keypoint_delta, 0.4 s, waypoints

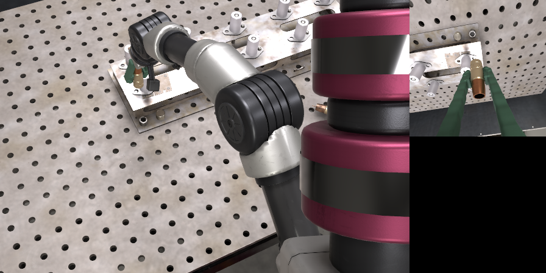R -124 952 819, -21 90 38, -87 0 -48, 21. Camera 1138, 4 83 56, 100 -4 0

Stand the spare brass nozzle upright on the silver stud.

R508508560494499498507499507
